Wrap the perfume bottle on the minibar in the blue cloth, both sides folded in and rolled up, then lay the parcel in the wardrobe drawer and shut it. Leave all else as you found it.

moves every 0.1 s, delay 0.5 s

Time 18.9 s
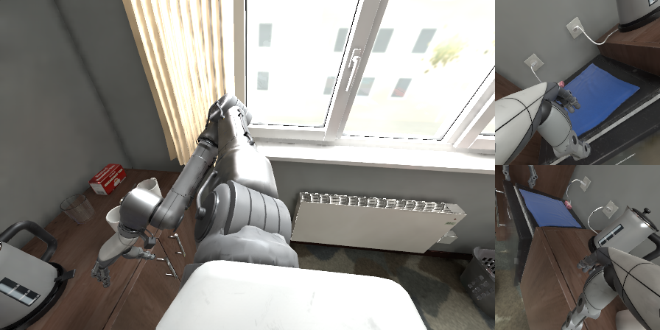C537 R411642315505600502413505452104t509490633i525612635m506613635r489613631e486554383 L397652189491600501599509490070t512492634i525406636m506406635r489406631e494649150 E416537

hold
hold
hold
hold
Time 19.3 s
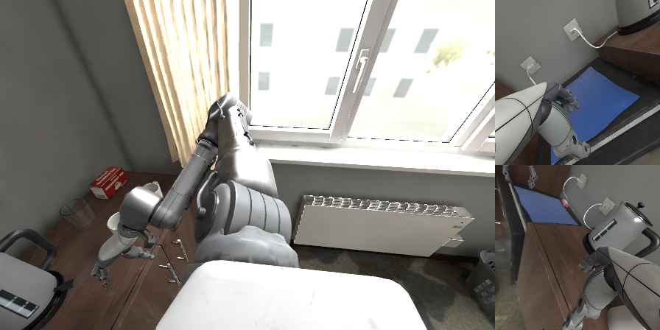C537 R411642315505600502413505452104t509490633i525612635m506613635r489613631e485553385 L397652189491600501599509490070t512492634i525406636m506406635r489406631e492649151 E416537

hold
E502501
E516503
E539506
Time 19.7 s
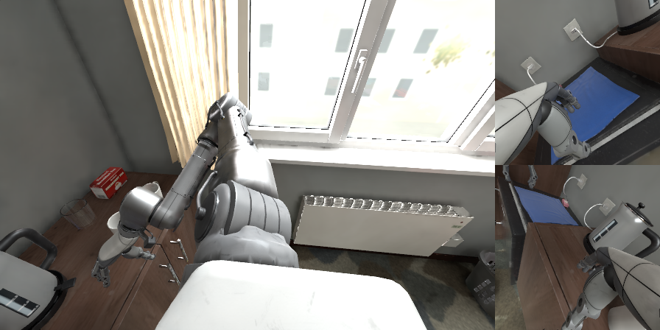C537 R411643315505600502413505452104t509490633i525612635m506613635r489613631e484554385 L397652190491600501599509490070t512492634i525406636m506406635r489406631e492649152 E416537

E569511
E599516
E626520
E646523
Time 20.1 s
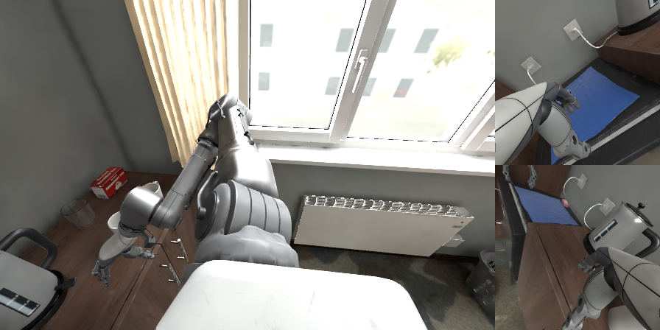C537 R411642316505600502412505452104t509490633i525612635m506613635r489613631e485554386 L396652190491600501599509489070t512492634i525406636m506406635r489406631e491649152 E416537

E659525
E664526
E660526
E649524
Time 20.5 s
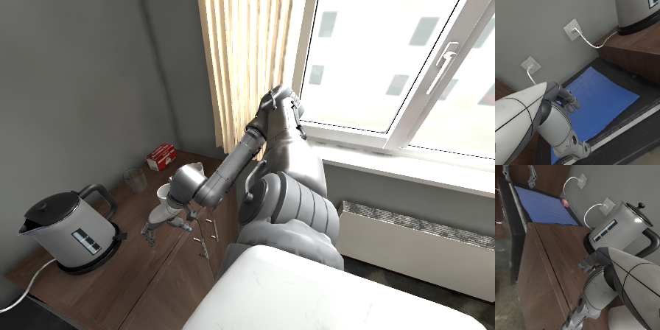C540 R440641338505600501402505481104t509490633i525612635m506613635r489613631e532553382 L389651223492600503591509460070t512492634i525406636m506406635r489406631e468648158 E434540

E630521
E604516
E573511
hold
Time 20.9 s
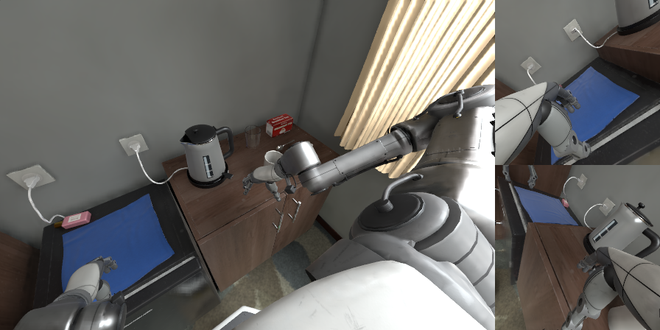C546 R520639350504600497412505547104t509490633i525612635m506613635r489613631e619551328 L408649293496600508546509412070t512492634i525406636m506406635r489406631e428646193 E473546

hold
hold
hold
hold
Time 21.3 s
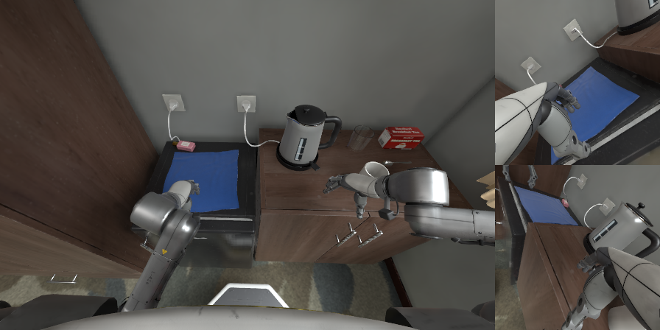C551 R578638322502600496449505586104t509490633i525612635m506613635r489613631e651549251 L452647332500600509493509401070t512492634i525406636m506406635r489406631e418645236 E504551

hold
hold
L496500512500501500500
L493501527
L491502540500502500500
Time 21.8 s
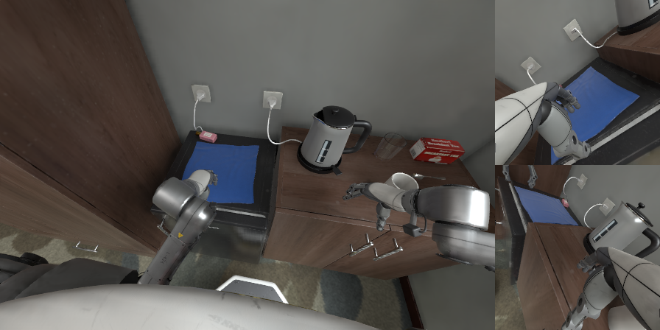C552 R586638314502600495457505590104t509490633i525612635m506613635r489613631e652549236 L462647336501600509483509402070t512492634i525406636m506406635r489406631e418644243 E510552

L489502547500503500500
L488502550501503500500
L488501550501502499500
L488501550501502499500
L488502551501503500500
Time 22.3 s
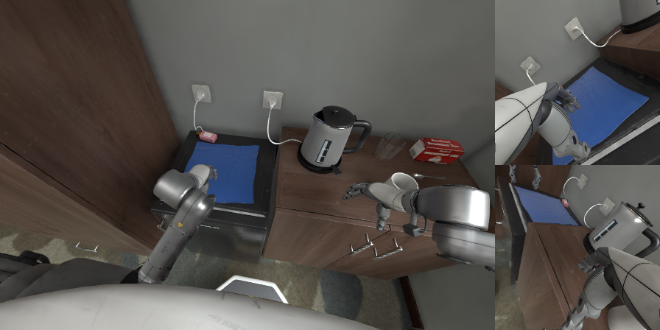C552 R586638314502600495457505590104t509490633i525612635m506613635r489613631e652549236 L461648344501600508482508402070t512492634i525406636m506406635r489406631e417644249 E510552

L488502551502503500500
L488502551502502500500
L488502550501502500500
L488501550501502500500
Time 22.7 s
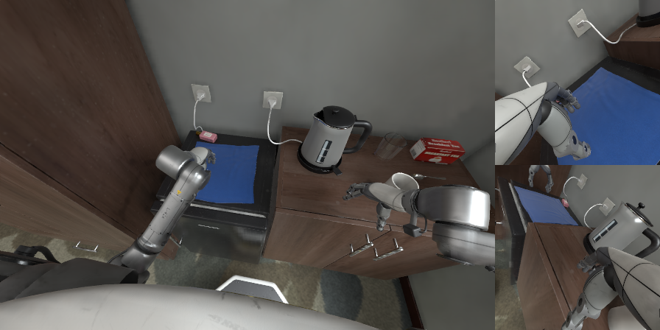C552 R586638314502600495457505590104t509490633i525612635m506613635r489613631e652549235 L455649368502600508478508403070t512492634i525406636m506406635r489406631e413641270 E510552

L488502550502503499500
L488502551502503500500
L488502551501502500500
L489501549501502500500
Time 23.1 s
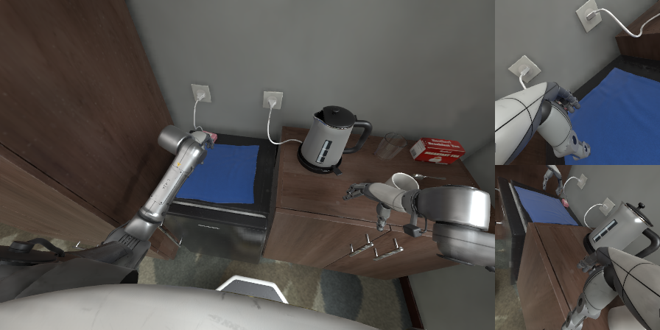C552 R586638313502600495457505590104t509490633i525612635m506613635r489613631e652549235 L451650390502600508474508404070t512492634i525406636m506406635r489406631e412634287 E510552

L490501540502502500500
L493500528
L496499514
L498499504
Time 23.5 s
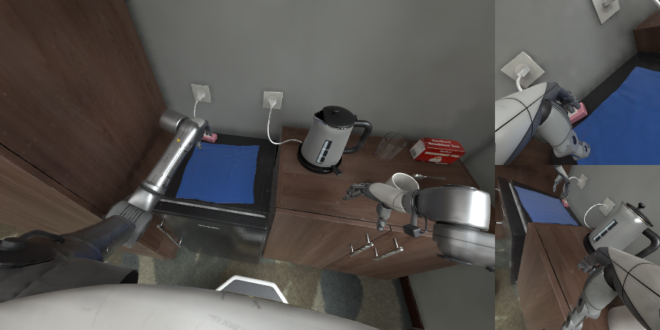C552 R586638313502600495457505590104t509490633i525612635m506613635r489613631e652549235 L447651410503600508470508405070t512492634i525406636m506406635r489406631e412628299 E510552

hold
hold
hold
L502506502500502500500
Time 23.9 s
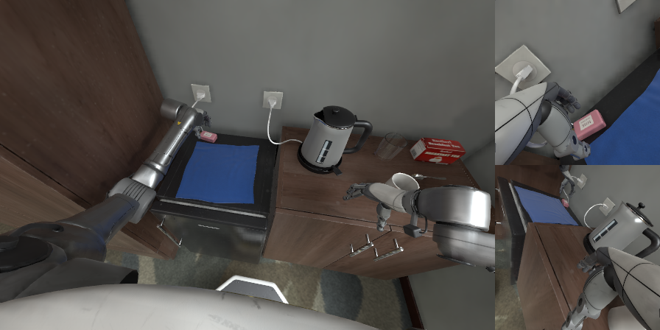C552 R586638313502600495457505590104t509490633i525612635m506613635r489613631e652549235 L443652425503600508468509406070t512492634i525406636m506406635r489406631e414618312 E510552

L504512505
L504516507500502499500
L504519507500502499500
L503519505
L501518502500501500500
